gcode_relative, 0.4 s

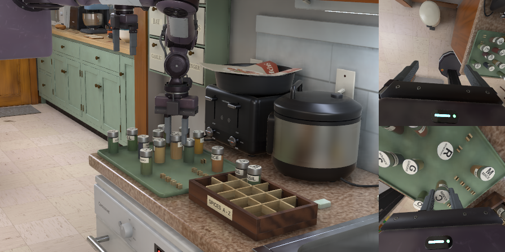R 430 -215 100, 0 0 -100, 68 -74 0, 33. L 510 242 291, 0 0 -100, 0 -100 0, 110. Base. Camera -370 -1468 527, 54 80 -25, 83 -55 1

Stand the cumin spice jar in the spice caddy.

T1 G91 G1 X10.3 Y-63.5 Z45.7 A0.0 B0.0 C0.0 S21.6
T2 G91 G1 X-0.1 Y0.4 Z0.0
